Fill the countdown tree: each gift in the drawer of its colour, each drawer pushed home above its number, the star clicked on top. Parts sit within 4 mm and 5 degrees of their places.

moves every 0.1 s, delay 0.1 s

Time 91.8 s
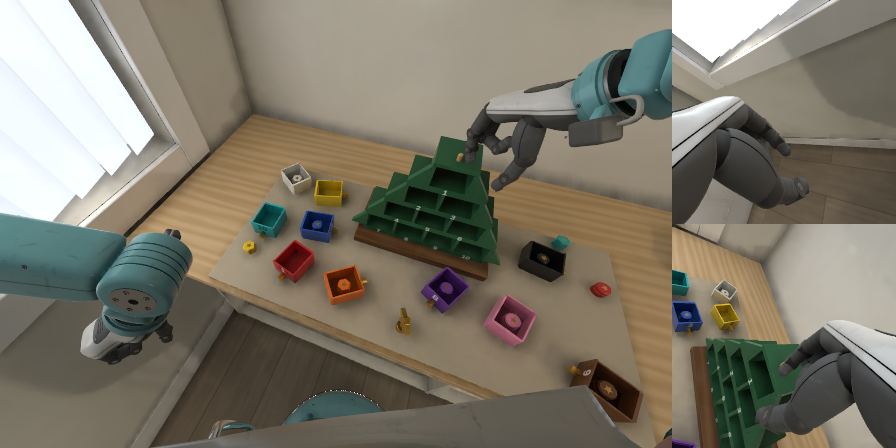C554 R558566322500600500463500593028t515517625i515577626m506543574e629540262 L424613273500600500592500539018t515476624i515430626m506457574e384539274

R558520509500490500500
R557523508500490500500
R554528508501490500500
R552532508501489500500e501493484
R549537507501489500500
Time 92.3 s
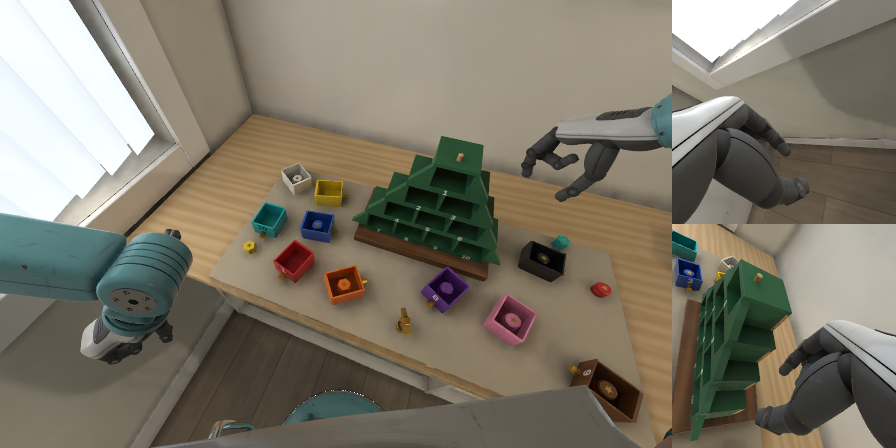C554 R586577326500600499448500586028t515517625i515577626m506543574e633529243 L424613273500600500592500539018t515476624i515430626m506457574e384539274

R546540507500489499500
R546541506500489499500
R545541507500489499500
R545542507501490499500
R543543506501491499500
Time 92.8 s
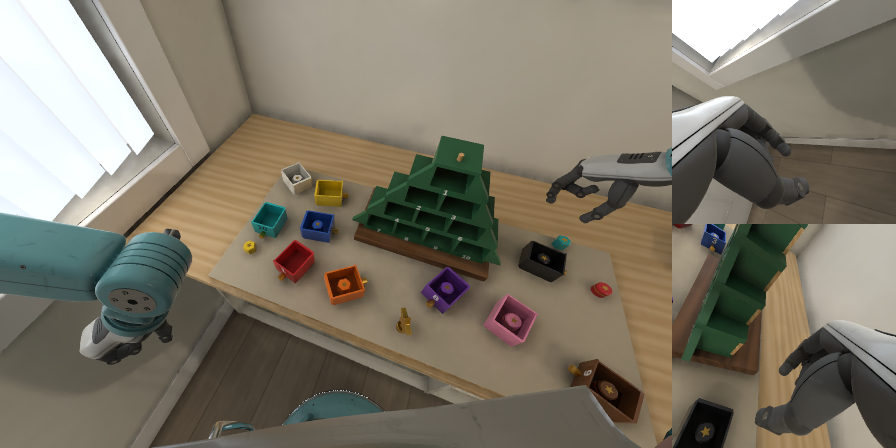C554 R614600330499600499431500573028t515517625i515577626m506543574e633535247 L424613273500600500592500539018t515476624i515430626m506457574e384538274

R540542505500492499500
R535541505500493499500
R523536504500495499500
R512529501500497499500
R505516500
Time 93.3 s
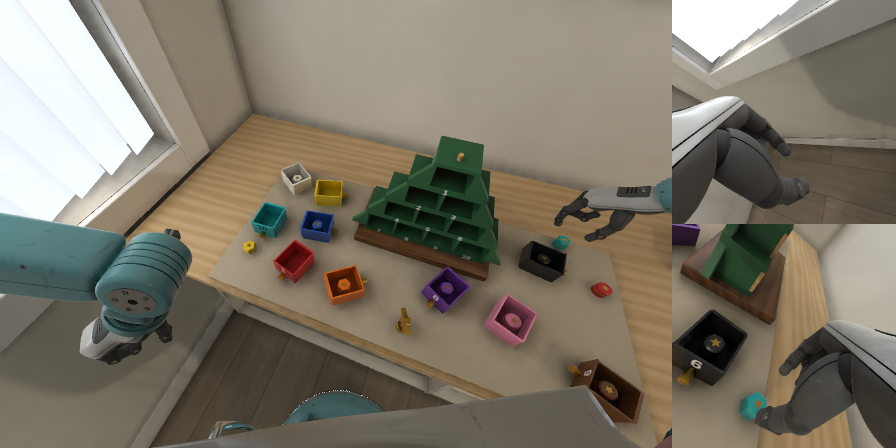C554 R631621332499600500423500564028t515517625i515577626m506543574e630547258 L424613273500600500592500539018t515476624i515430626m506457574e384538274

hold
hold
hold
hold
R500509500t500506500i500497500 L499489501500488500500
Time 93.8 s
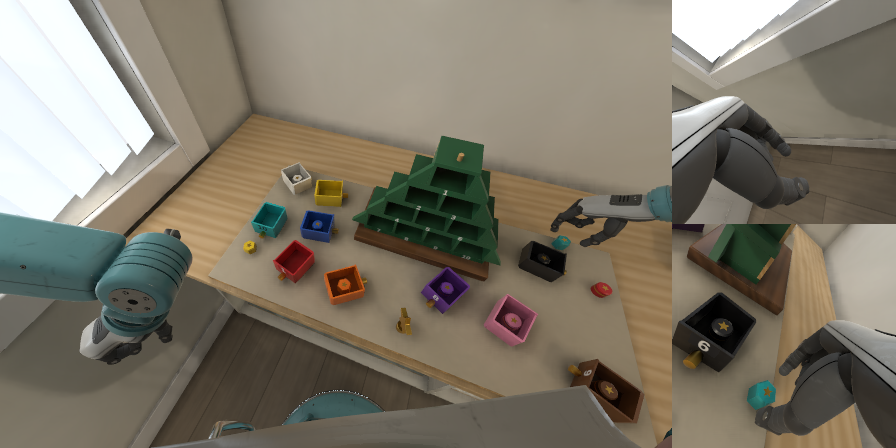C554 R631624332500600500423500563028t515517625i515577626m506543574e630548259 L424613273500600500592500539018t515476624i515430626m506457574e384538274

R499517500t500508500i500491500 L499477503500475500500
R499514500t500508500i500489500 L498470505500465500500
R500506500t500506500i500494500 L498469504500460500500
Rt500502499 L498470504500457500500e488485482
R500500500t500509498i500492498m500500499 L498472504499457500500
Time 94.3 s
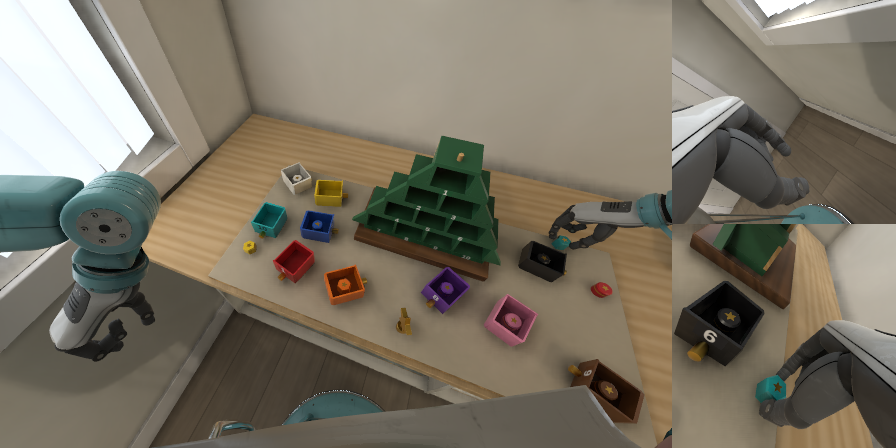C554 R631629332500600500423500563014t515526625i516568626m506543574e629551260 L423600274500600501558499582018t515476624i515430626m506457574e379533268

Rt500502500i500497500m500500501 L499473504499458500500
R499497501t500506498i500493498m500500499 L499475503500458500500
R493483505500501500500t501514496i502487496m500500497 L498475503500457500500
R485468511501502500500t501515496i502486496 L498476503499457500500e486494471
R473460519500503500500t501513497i502488497m500500497 L498477503500458500500
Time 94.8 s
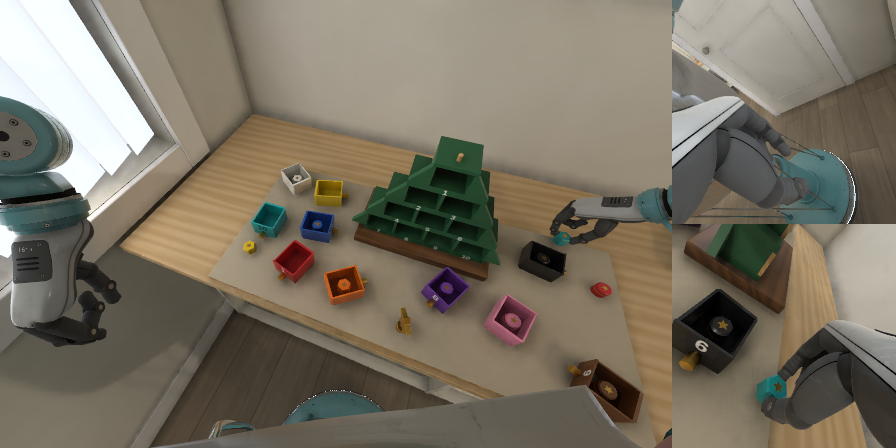C554 R629624333500600500423500564010t515529624i515565625m506543572e629549260 L422586276500600501481500598018t515476624i515430626m506457574e371529256

R464458526500503500500t501512497m500500497 L499477503500458500500
R458459530500504500500t501510497i501490497m500500497 L499478503500457500500
R456461531500505501500t501508498i501492498m500500497 L498478503500457500500
R455462531500505501500t501506498i501494498m500500497 L498477503500458500500
R456462531500505500500t501505499i501495499m500500497e490497525 L499477503499458500500
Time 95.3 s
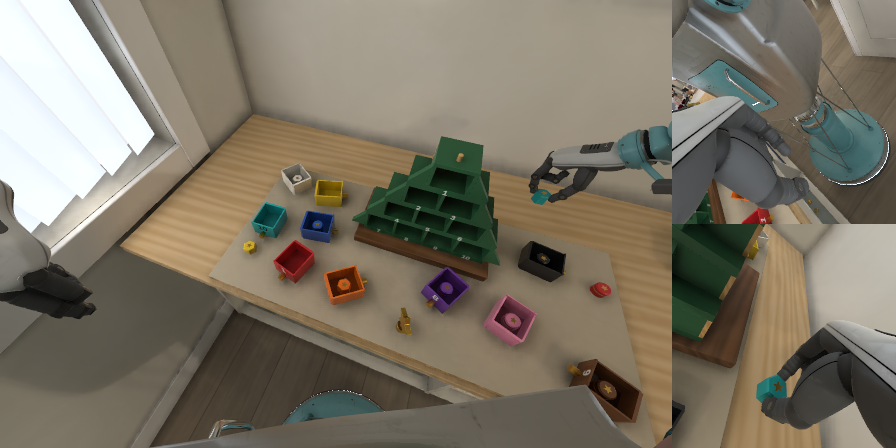C554 R609603348500600500428500569010t515529624i516565625m506544567e629545263 L421574278500600501417499555018t515476624i515430626m506457574e365529238

R456463532500505500500i500495499m500501498 L499478503499457500500
R456463532500505500500t501509498i501492498m500501498 L498477503500457500500
R455463531501506501500t501510497i501490497 L498476503500457500500
R455463531501506501500t501509498 L499476503500457499500
R453465530500506500500i501491498m500500499 L499476503500457499500
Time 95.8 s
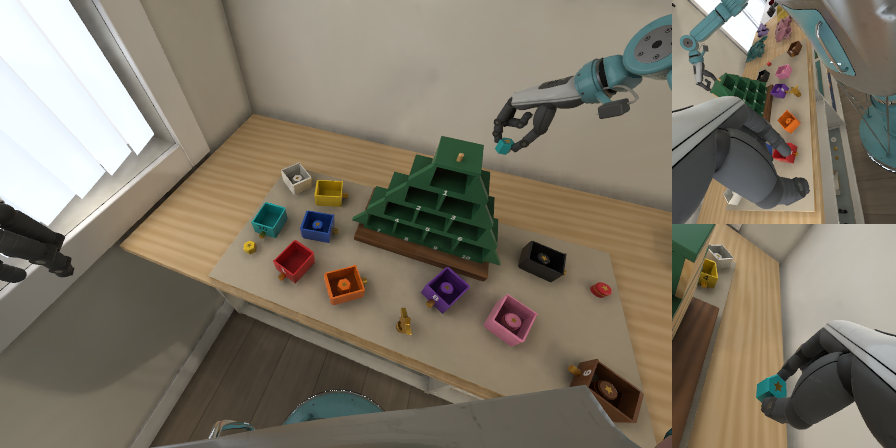C554 R585583365500600500435499576011t515529624i516565625m506545564e621543278 L420561280499600500402499479018t515476624i515430626m506457574e363534221

R451468528500506500500t501510498i501491498 L498476503500457500500
R446473524500506500500e469486531 L498474503499457500500
R442480518500506500500t501509498 L499473503499458499500
R438489510501506500500t501507498i501493498 L499471504500458499500
R436499502501506500500t501505499i501494499 L498470504500458500500
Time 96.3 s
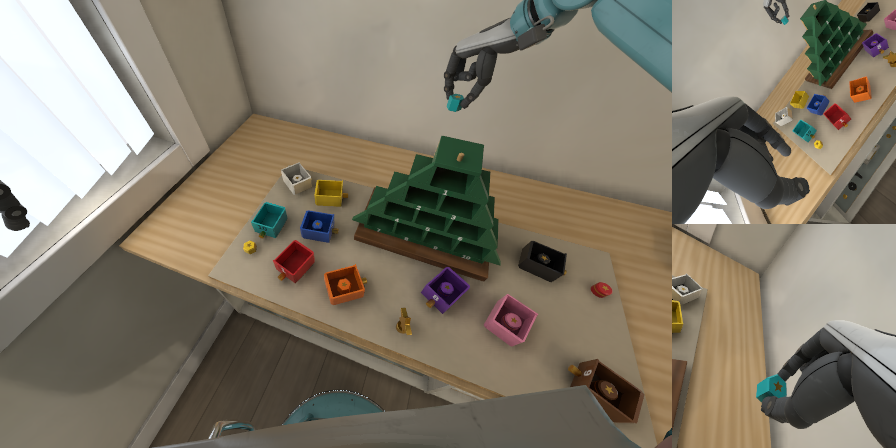C554 R556568378500600500444500583011t515529624i515565625m506545563e605537296 L420547281500600500446500416018t515476624i515430626m506457574e364534215

R436508495501506500500t500504499i500495499m500500501 L498471504500463500500e502476521
R437514489500506500500t500504499i500496499m500500502 L499474504500471499500e503475520
R439520484500506501500t500503499m500500503 L500484502500483499500e503483512
R441523482500506501500i501497499m500500504
R442523481500506500500i501496499e469507512 L500500500500499500500
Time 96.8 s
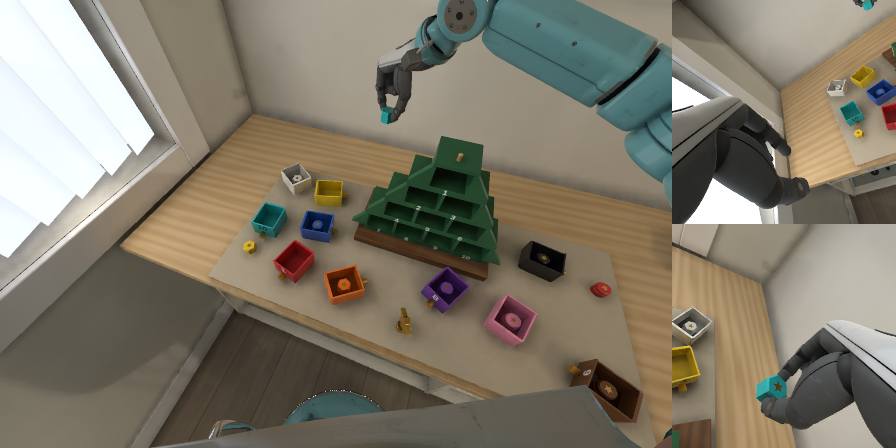C554 R519576372500600500454500589012t515528624i515566625m506544566e587540306 L419534283500600500494500400018t515476624i515430626m506457574e364523224

R441523481500506500500t500507499i501493499e463506512
R441524481500505501500t500511498i501489498m500500499e461509510
R442525481500505501500t501513497i502487497m500500497e457511508
R443526481500505500500t501509497i501490497e455512505
R444528480500504500500t501506498i501493498m500500497e450513503
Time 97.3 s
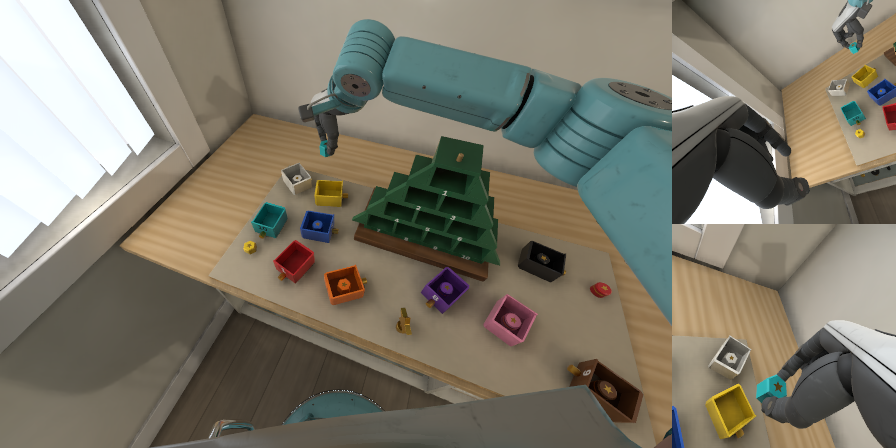C554 R491588363500600500463500593010t515529624i515565626m506544565e570543310 L419535283500600500494500400018t515476624i515430626m506457574e364524224

R446532479500504500500t501505499i501495499m500500499e452516498
R450534479500504500500t501504499i501497499m500500501e453517494
R456539478500503500500t500503499i500497499m500500503e458520491
R463541480501502501500i500497499m500500503e465522489
R474537484t500505499i500495499m500500503
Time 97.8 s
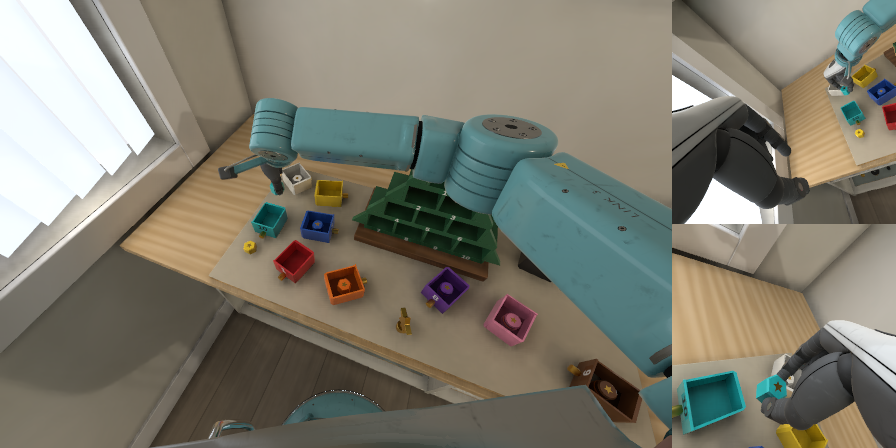C554 R465607352500600500469500595012t515528624i515566625m507544566e545552309 L419535283500600500494500400018t515476624i515430626m506457574e364523224

R484528489t501509498i501491498m500500501
R493515495t502513497i502488496m500500498
R497505498i502488497m500500497
Rt501510497i501489497m500500497
Rt501510498m500501498
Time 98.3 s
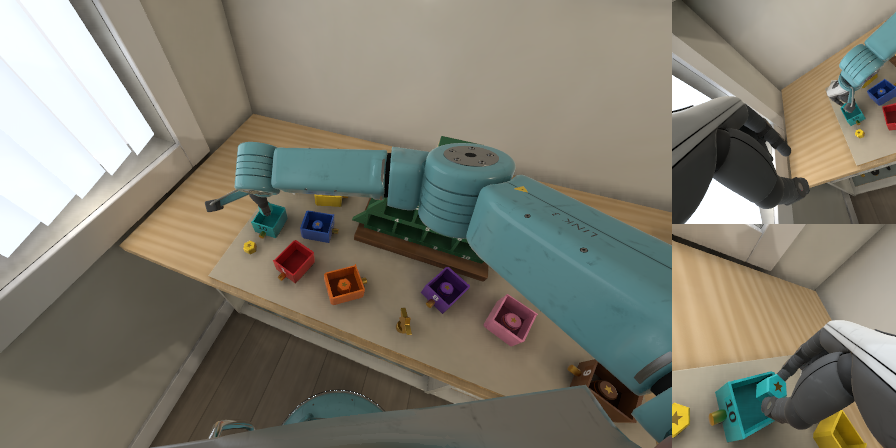C554 R458617348500600501469499595010t515529624i516565625m507544565e537559305 L419535283500600500494500400018t515476624i515430626m506457574e364524224

R501502500t500509498i501491498
R501512499500504500500t500508498m500501499
R501522498499507500500t500507498i501493498
R500525498499505500500t501506499i501494499
R500521500t501504499i501495499m500499501
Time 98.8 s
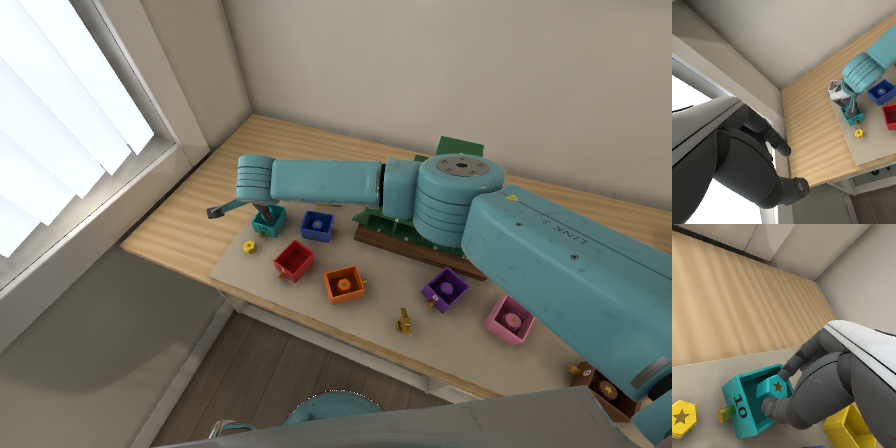C554 R459623347500600500475500597012t515529624i515565625m507545563e535561303 L419535283500600500494500400018t515476624i515430626m506457574e364524224

R501513500i501496499m500499502
Rt500503499m500499503
Ri500497499m500500503
Rt500506499i500495499m500500502
Rt501510498i501491498m499500500
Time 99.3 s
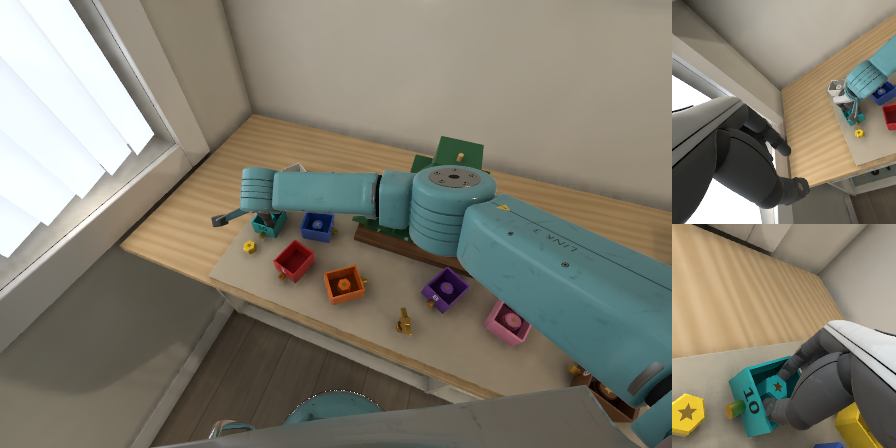C554 R459627347500600500476500597012t515528624i515566625m507544566e534564302 L419535283500600500494500400018t515476624i515430626m506457574e364524224

Rt501508498i501492498m500500499
R500499500t500502499i500497499
Rt500498500i500501500m501500500
R500499500t500498500i500502500m500500501
R500499500t500498500i500502500
R500495500t500497500i500503500
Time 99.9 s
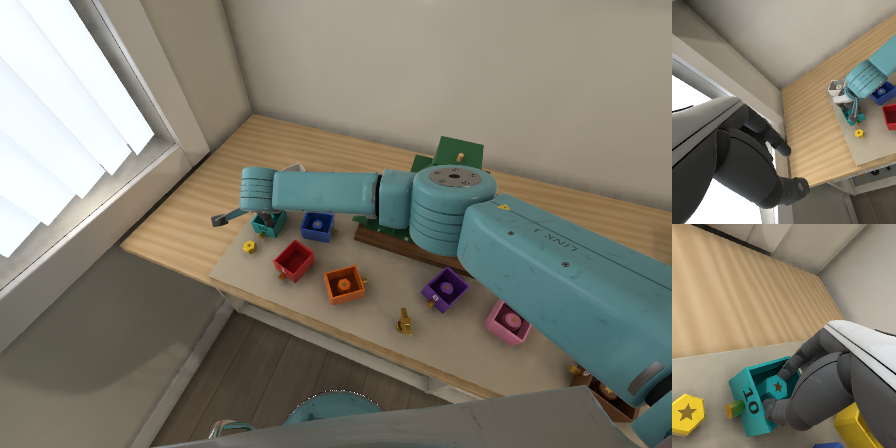C554 R459627347500600500476500597014t515527624i515567625m507544566e534564302 L419535283500600500494500400018t515476624i515430626m506457574e364524224

R500490500m500500501
R500484500m500499503e501489505
R500482500m500499505
R500488500m500500505
R500496500m500500502
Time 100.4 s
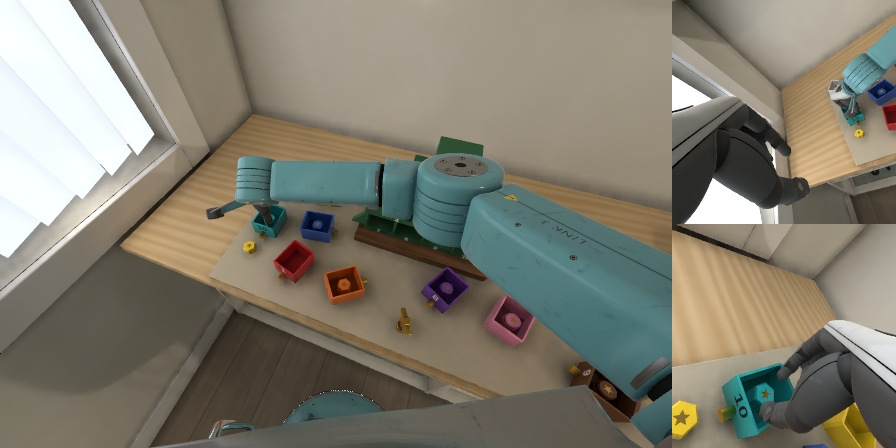C554 R459621347500600500476500597017t515524624i515570625m507543570e535561303 L419535283500600500494500400018t515476624i515430626m506457574e364524224

Rm500500502
Rm499500502
R500497499t500496500i500503500
R498485491t500491500i500508500
R496471481500501500500
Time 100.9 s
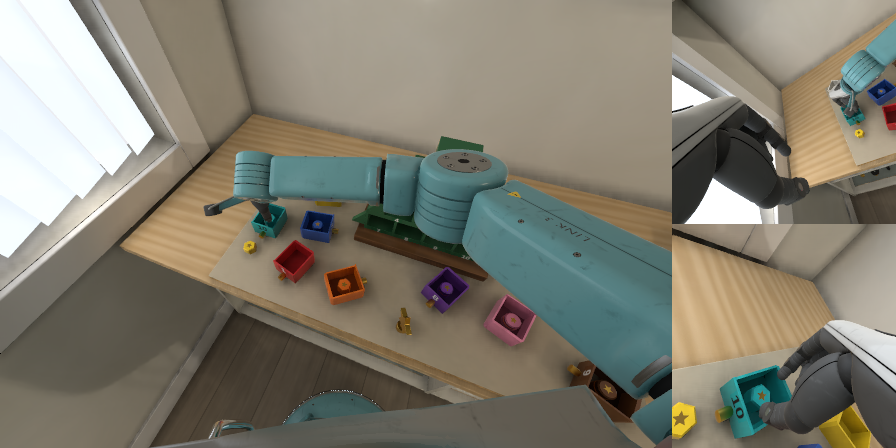C554 R459619347500600500476500597020t515522624i515572625m506543574e535560304 L419535283500600500494500400018t515476624i515430626m506457574e364524224

R494461468500505500500
R493458457500510499500e490482502
R497458452500514499500e486481500
R505459453500517499500e488473501
R522464458500518500500e499462506
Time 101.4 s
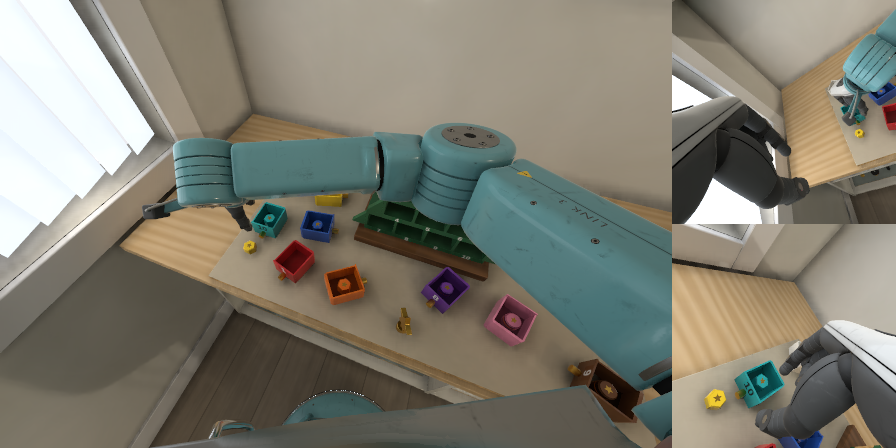C554 R457598327500600501492499600030t515515624i515578625m506543574e533552305 L419535283500600500494500400018t515476624i515430626m506457574e364524224

R540470465499519500500e512455509
R554479474499521499500e523460509
R560485482499522499500e529461507
R563491488499523499500e532458504
R565493492499524499500e534455500
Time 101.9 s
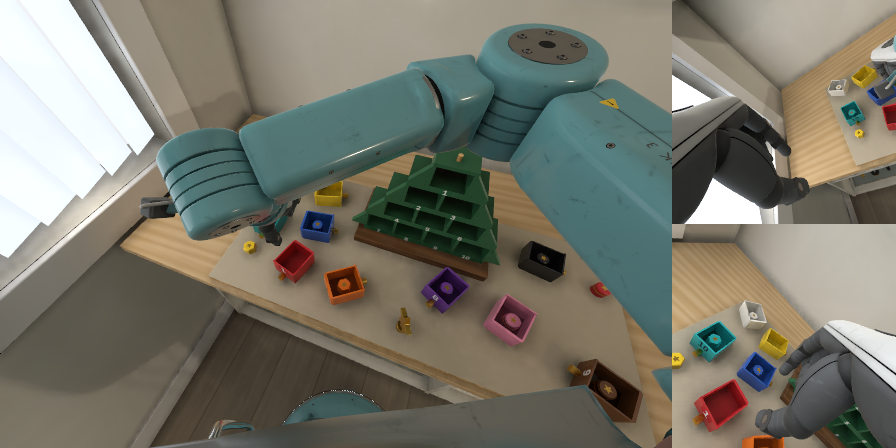C554 R484585311499600501532499595030t515515624i515578625m506543574e545527310 L419535283500600500494500400018t515476624i515430626m506457574e364524224

R566495494499525499500e535453495
R566495494499525499500e536457491 Le500499499
R565495494499526499500e536459487
R565495494499526499500e538463484
R566495494499526499500e541468481
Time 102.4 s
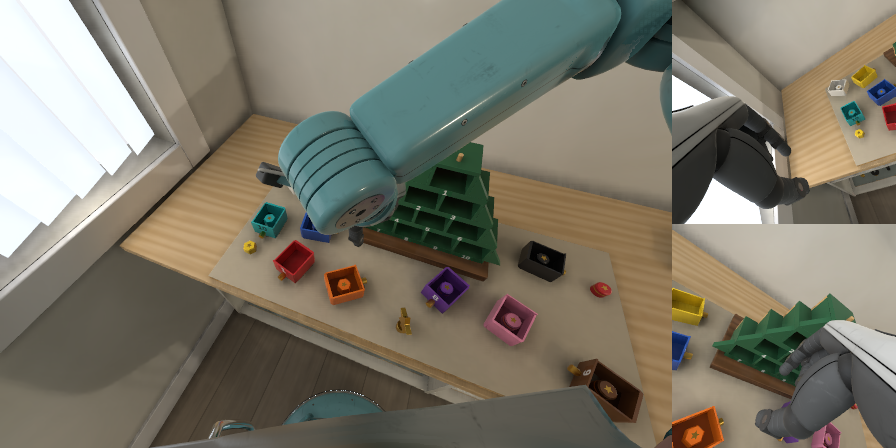C554 R519582308500600502570499571030t515515624i515578625m506543574e564505304 L419535283500600500494500400018t515476624i515430626m506457574e364524224

R566495493499527500500e546480481
R565495494499527500500e552491481
R565496494499527499500
R565500494500526499500
R565503495500526500500
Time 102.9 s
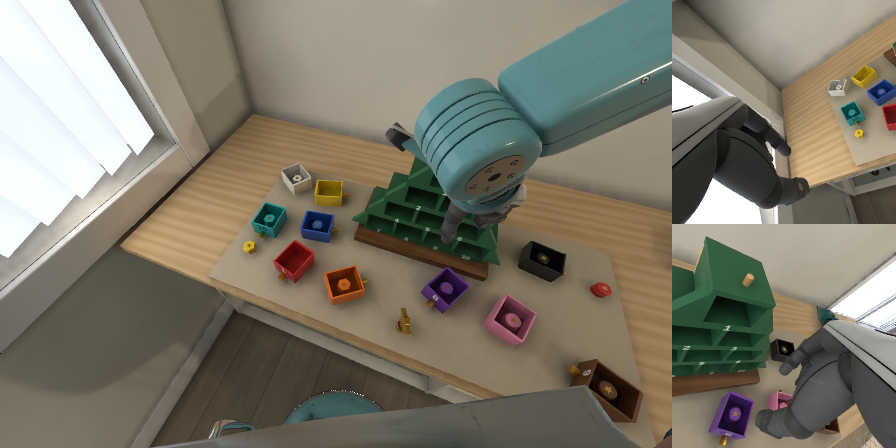C554 R550580305500600501594500535030t515515624i515578625m506543574e587500296 L419535283500600500494500400018t515476624i515430626m506457574e364524224

R565508496500526500500
R565513496500525499500
R563518497500524499500
R562522498500524500500
R560528498500523500500e537547460
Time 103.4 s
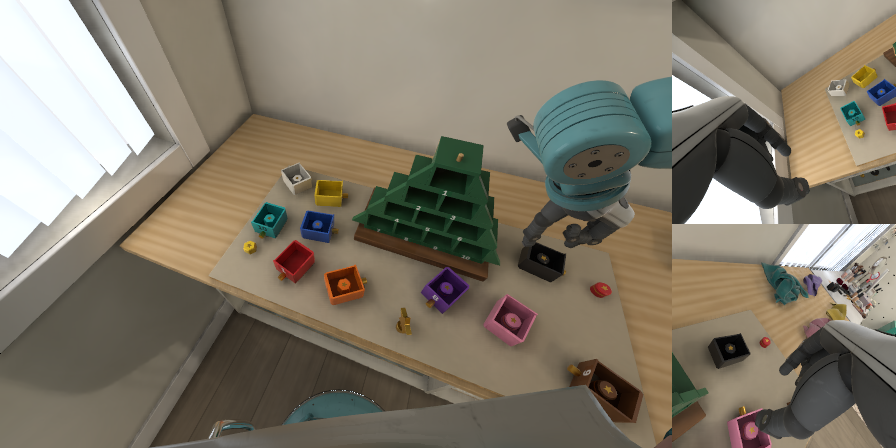C554 R587587303500600501599501486030t515515624i515578625m506543574e621517274 L419535283500600500494500400018t515476624i515430626m506457574e364524224

R558532499500522499500e529551462 Le500500502
R557535499500521499500e519543465
R557536499500520499500e512529470
R556537500500518499500e507519478
R555537500500517499500e503512485
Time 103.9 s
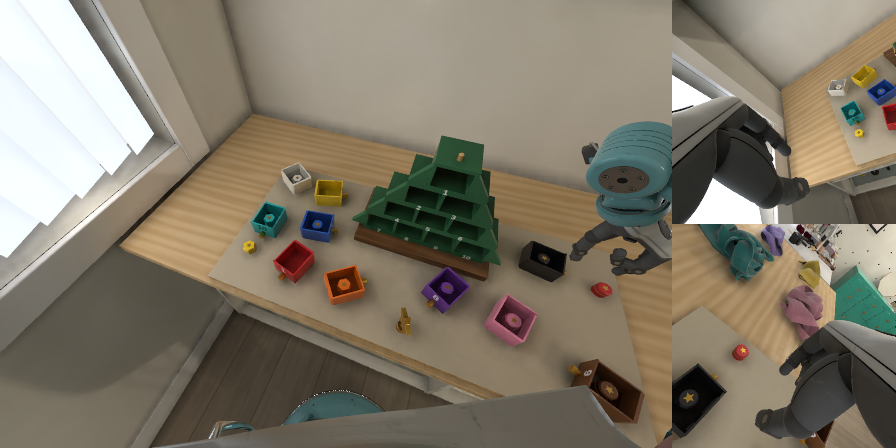C554 R614603302500600500589500454030t515515624i515578625m506543574e630534259 L419534283500600500494500400018t515476624i515430626m506457574e364524224

R552538500500514499500
R548537500501510499500
R535534500501505499500
R521528499
R510516500
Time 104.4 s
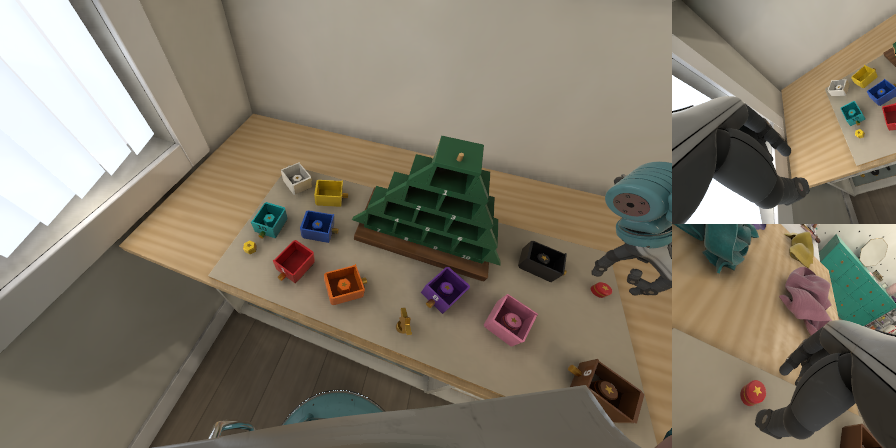C554 R637623302500600500579500438030t515515624i515578625m506543574e631539257 L419534283500600500494500400018t515476624i515430626m506457574e364524224

R504506500
hold
hold
R500511501500500501500t500503500i500497500
R500520501t500508500i500492500
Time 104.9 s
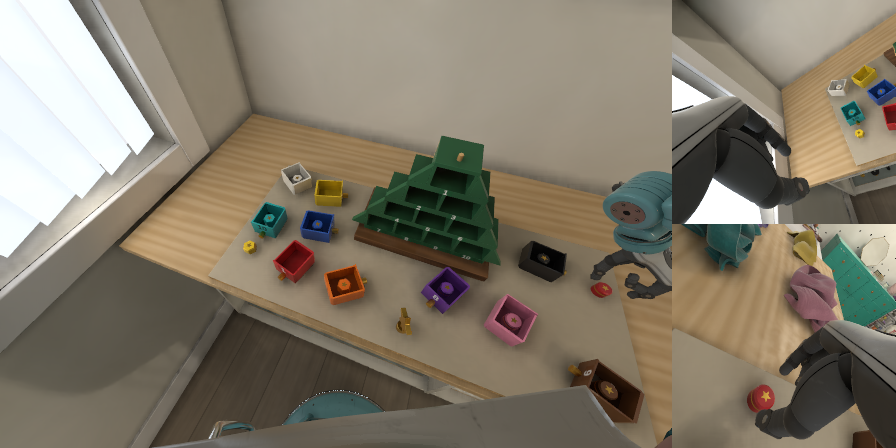C554 R638626302500600500579500438029t515516624i515577625m506543574e631539259 L419535283500600500494500400018t515476624i515430626m506457574e364524224

R500516501t500502500i500497500
Rt501509499i501491498m500500499e499504501
R500501500t500500501i500498500m500500501
Rt500503500i499497500
Rt500503501i499498501
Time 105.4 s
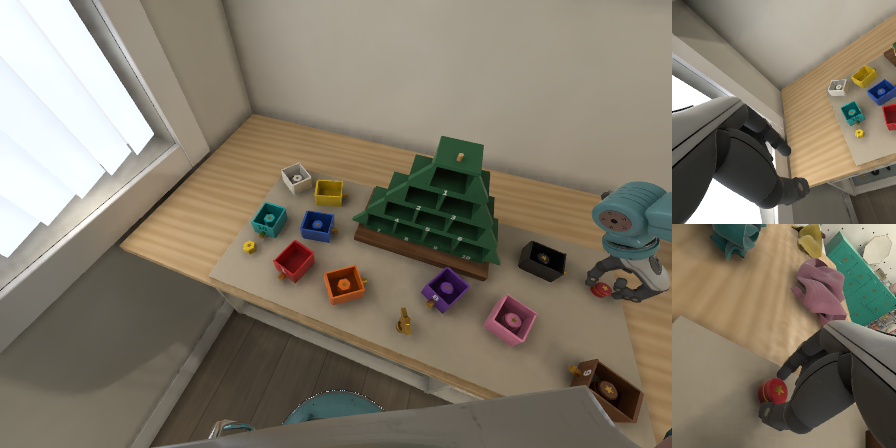C554 R638630302500600500579500438020t515522624i515570625m506543574e630541261 L419535283500600500494500400018t515476624i515430626m506457574e364524224

R499497500500499500500i500496500
R492483500500496500500t500502500i500498500
R482468502500492500500t501514496i502486496m500500498
R465461504500487500500t500502500i500498500m500501500
R452462505500484500500t500507499i500494499m500500499
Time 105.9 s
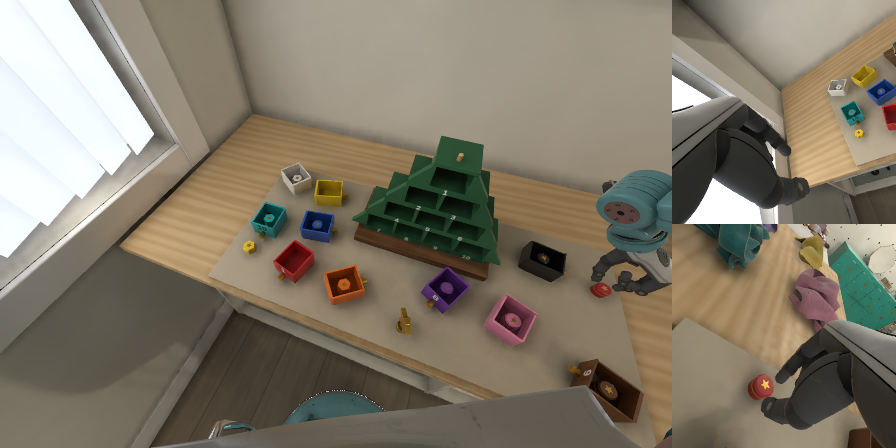C554 R633621303500600500584500445005t516532623i516561624m506543573e631540257 L419535283500600500494500400018t515476624i515430626m506457574e364524224

R445464505500481500500t499495502i499506502m500500501
R442466505500479500500
R441467506499477500500t500495501
R441467506499476500500t500498500e489486531
R441467506499475501500
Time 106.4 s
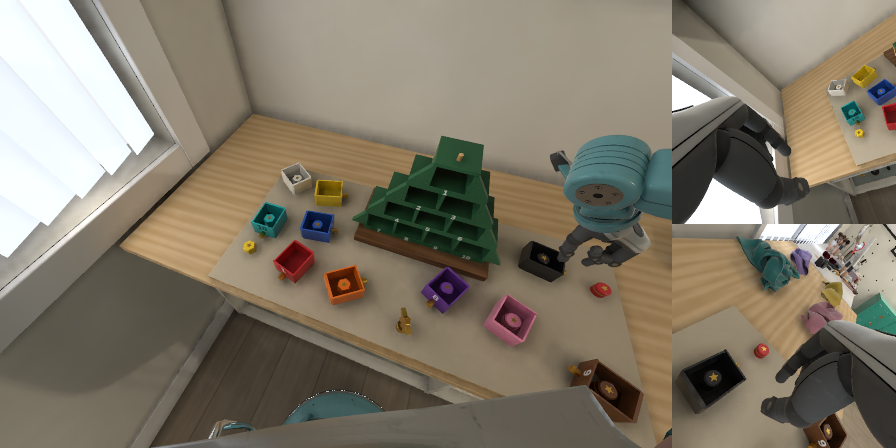C554 R603602306500600501598500480012t515528625i515566626m506543574e629537262 L419535283500600500494500400018t515476624i515430626m506457574e364524224

R442467505500475501500
R441468505500474500500e474475540
R441469506499473500500e466460539 Le499501500
R440472506499472500500e458452536
R438479506499473500500e453455533
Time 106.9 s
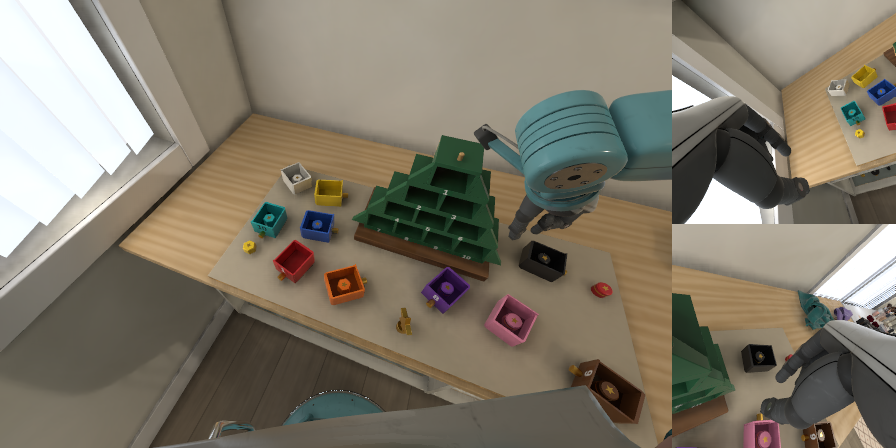C554 R568583309500600501594500533012t515527625i515566626m506543574e612518286 L419534283500600500494500400018t515476624i515430626m506457574e364524225

R436492506499473500500e449471533
R435504507500472501500e447485531
R436517506500472501500
R438525506500473501500
R439529506499474501500
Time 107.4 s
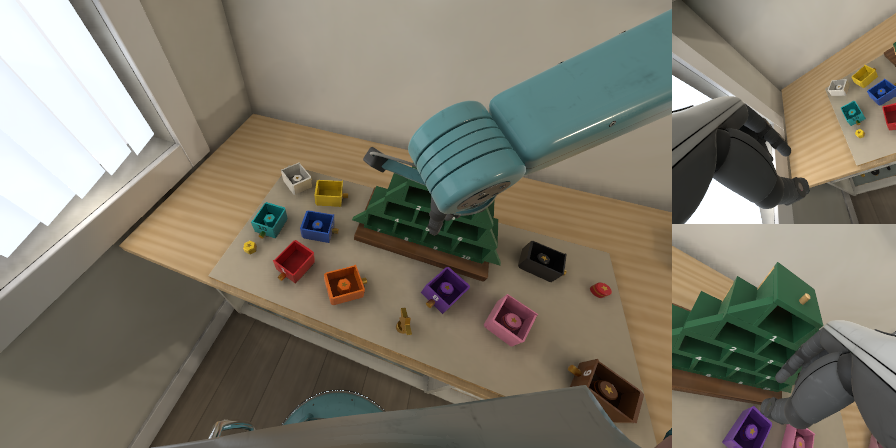C554 R538585312501600501570499572012t515527625i515566626m506543574e589510300 L419535283500600500494500400018t515476624i515430626m506457574e364524225

R439530507499474501500e452516518
R439530507500475501500e455520515
R439530506501476501500e457527512
R439530506500477502500e457527507
R439529507500479502500e458522503
